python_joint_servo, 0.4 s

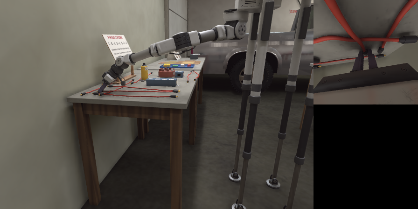R joints -45 83 106 52 -71 -34 147, 1010 244 819, 66 13 -74, -19 98 0, 14. Torso joints 663. Base. Camera 354 1305 1102, 26 -92 -31, -96 -26 -3
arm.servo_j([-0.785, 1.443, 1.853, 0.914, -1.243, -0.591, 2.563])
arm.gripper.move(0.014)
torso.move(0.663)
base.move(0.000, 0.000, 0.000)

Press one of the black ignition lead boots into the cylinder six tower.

arm.servo_j([-0.833, 1.512, 1.861, 1.054, -1.162, -0.705, 2.352])
arm.gripper.move(0.000)
